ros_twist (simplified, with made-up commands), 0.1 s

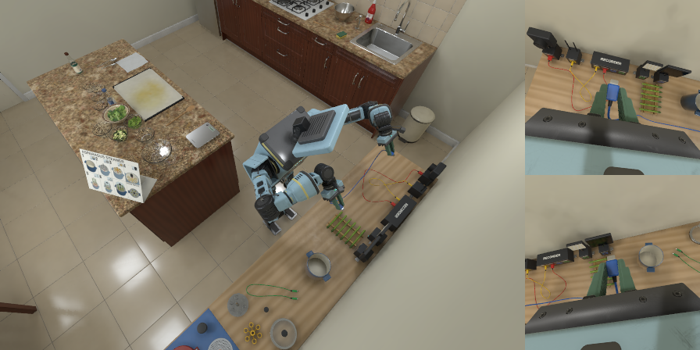R 485 -140 473, 66 0 -75, 0 -100 0, 20. L 480 326 470, 61 0 -79, 0 -100 0, 20. Base. Camera 623 -769 1643, -39 35 -85, 69 72 -2

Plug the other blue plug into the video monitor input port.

right_twist: {linear: {x: 0.000, y: 0.000, z: 0.000}, angular: {x: 0.00, y: 0.00, z: 0.00}}
right_gripper: {position: 0.000}
left_twist: {linear: {x: 0.000, y: 0.000, z: 0.000}, angular: {x: 0.00, y: 0.00, z: 0.00}}
left_gripper: {position: 0.000}
cmd_vel: {linear: {x: 0.000, y: 0.000}, angular: {z: 0.00}}
